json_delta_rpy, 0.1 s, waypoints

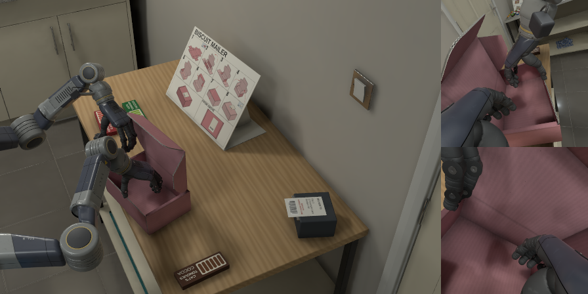R 593 -28 909, -8 0 -100, 99 7 -8, 75, tips 13 0 124, 21 90 125, 4 89 126, -12 90 121, -27 90 109. L 575 143 966, -20 -19 -96, -49 87 -7, 80, tips 15 1 124, 21 -94 126, 4 -94 126, -13 -94 122, -27 -93 108. Base. Camera 299 -1198 2092, 33 68 -65, 90 -44 0

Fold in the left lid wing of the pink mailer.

{"right": {"position": {"x": -3.9, "y": -2.9, "z": -46.1}, "rotation": {"roll": 0.0, "pitch": 0.2, "yaw": 0.0}, "grip": 0.73, "thumb": {"thumb_x": 2.3, "thumb_y": 5.2, "thumb_z": 1.0}, "index": {"index_x": 0.6, "index_y": 0.7, "index_z": -0.1}, "middle": {"middle_x": 0.0, "middle_y": 0.4, "middle_z": 0.0}, "ring": {"ring_x": 0.0, "ring_y": 0.1, "ring_z": 0.0}, "little": {"little_x": -0.2, "little_y": 1.4, "little_z": -0.1}}, "left": {"position": {"x": 2.7, "y": 24.3, "z": 22.8}, "rotation": {"roll": -5.2, "pitch": 8.5, "yaw": 12.6}, "thumb": {"thumb_x": -0.4, "thumb_y": -0.3, "thumb_z": -0.1}, "index": {"index_x": 0.1, "index_y": 0.1, "index_z": 0.0}, "middle": {"middle_x": 0.0, "middle_y": -0.2, "middle_z": 0.0}, "ring": {"ring_x": 0.0, "ring_y": -0.1, "ring_z": 0.0}, "little": {"little_x": -0.6, "little_y": -2.9, "little_z": -1.3}}, "base": {"forward": 0.0, "left": 0.1, "turn_left": 0.0}}
